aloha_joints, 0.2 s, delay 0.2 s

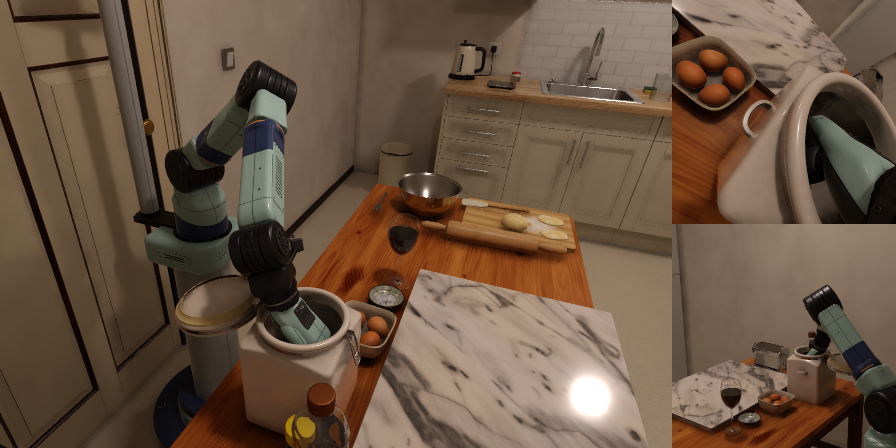R joints 18 51 -41 77 58 56 -77, 510 -387 827, -25 -3 -97, 97 2 -26, 0, tips 14 37 124, 23 50 125, 5 53 125, -10 43 56, -22 42 51. Camera 756 -889 1410, -30 83 -48, 93 36 3
[0.313, 0.887, -0.722, 1.351, 1.018, 0.977, -1.349, 0.00, 0.014, 0.037, 0.124, 0.023, 0.050, 0.125, 0.005, 0.053, 0.125, -0.010, 0.043, 0.056, -0.022, 0.042, 0.051]

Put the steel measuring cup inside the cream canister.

[0.311, 0.877, -0.729, 1.346, 1.006, 0.989, -1.337, 0.35, 0.014, 0.015, 0.124, 0.024, 0.075, 0.125, 0.008, 0.076, 0.125, -0.010, 0.042, 0.061, -0.021, 0.040, 0.054]
